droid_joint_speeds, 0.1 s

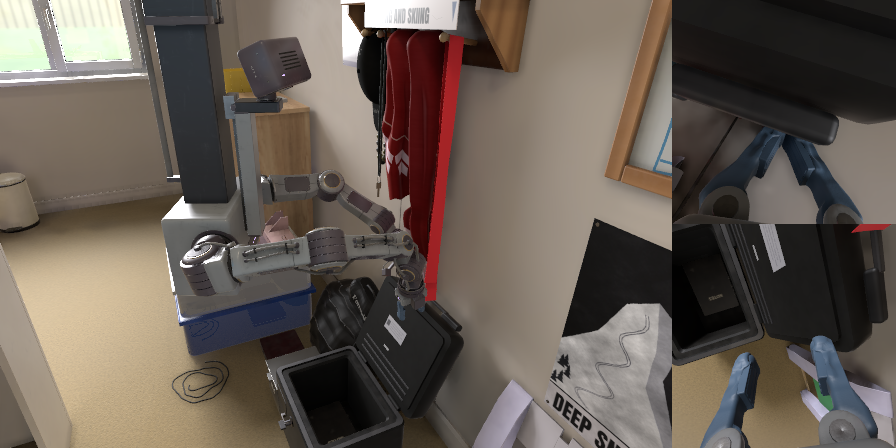R joints 104 4 53 56 47 -34 42, 519 -56 626, 10 27 -96, 91 37 20, 44. L joints 94 21 43 58 31 -5 -19, 581 242 536, 47 -2 -88, -31 93 -19, 0. Torso joints 268. Base. Camera 334 -1012 1349, -2 90 -43, 100 1 -1

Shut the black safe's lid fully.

[0.02, 0.04, 0.03, 0.16, 0.04, 0.11, 0.05, 0.39, 0.44, 0.33, 0.08, 1.01, 0.30, 0.26, 0.26, 1.00, 0.000, 0.000, 0.000, 0.00]
